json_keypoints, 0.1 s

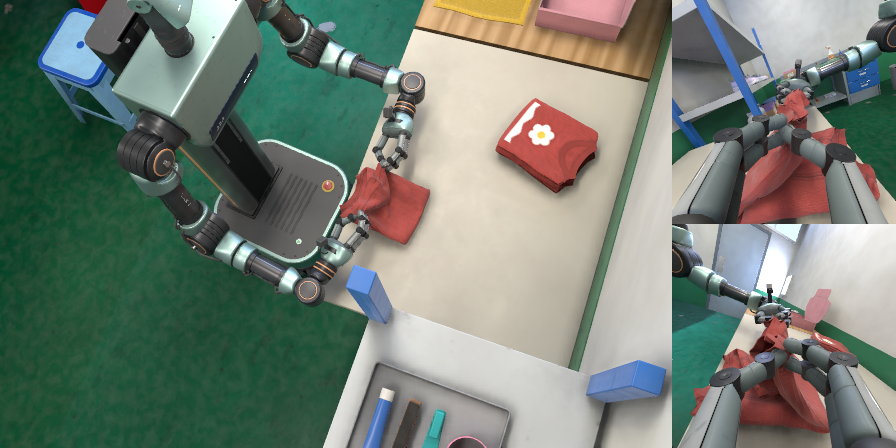R 475 -87 121, 10 99 2, 90 -10 42, 0, tips 0 -5 142, 12 7 144, -12 7 144. L 473 66 121, 13 -99 2, -90 -12 -41, 0, tips 0 3 142, 12 -4 144, -12 -6 145. Base. Camera 886 -453 1695, -27 19 -94, 88 45 -16
{"right": {"points": [462.9, -206.8, 118.4, 466.1, -86.4, 116.8, 484.2, -88.5, 125.1], "thumb": [0.0, -5.0, 142.2], "index": [11.5, 7.3, 144.2], "middle": [-11.5, 7.0, 144.4]}, "left": {"points": [458.1, 184.7, 118.3, 464.1, 64.4, 116.5, 482.2, 66.9, 124.8], "thumb": [0.0, 3.2, 142.1], "index": [11.5, -4.5, 144.4], "middle": [-11.5, -6.0, 145.1]}, "base": [0.0, 0.0, 0.000]}

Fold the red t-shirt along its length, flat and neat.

{"right": {"points": [468.5, -207.4, 117.7, 461.8, -87.5, 109.2, 478.7, -87.4, 119.8], "thumb": [0.0, 11.5, 132.9], "index": [11.5, -5.1, 138.1], "middle": [-11.5, -7.4, 137.4]}, "left": {"points": [463.0, 186.2, 117.9, 459.2, 66.2, 108.8, 476.2, 66.5, 119.4], "thumb": [0.0, -12.8, 132.9], "index": [11.5, 9.3, 137.2], "middle": [-11.5, 9.4, 137.4]}}
